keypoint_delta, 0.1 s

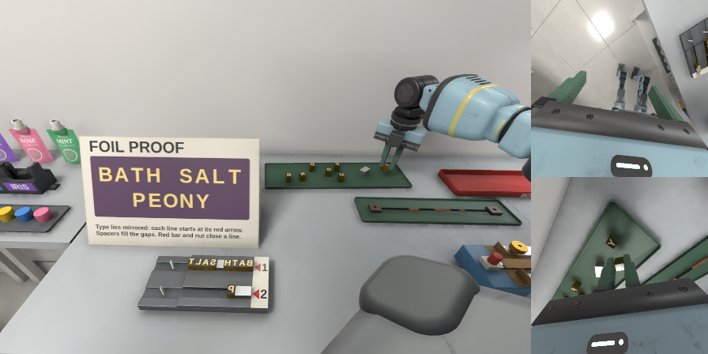R 354 403 583, -2 100 1, 79 2 -62, 16. L -317 147 -35, 0 100 -1, 76 0 65, 110. Base. Head -40 38. Camera 1253, 0 61 79, 100 0 0

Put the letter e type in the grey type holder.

R482480485511500489489500511 L500500500 B500500500 E501500
